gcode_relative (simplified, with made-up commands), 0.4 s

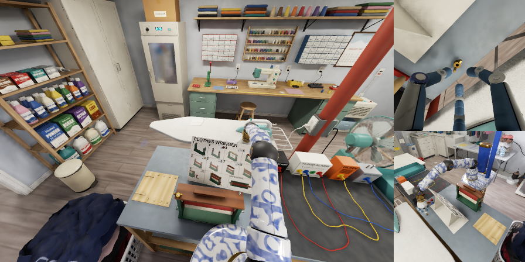R 715 -71 889, 11 0 -99, 96 24 11, 34, tips 0 -25 146, 22 12 146, -22 13 147. Base. Camera 25 163 1625, 77 11 -63, 14 -99 0

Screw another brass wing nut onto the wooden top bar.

G91 G1 X-1.0 Y-0.1 Z-22.3
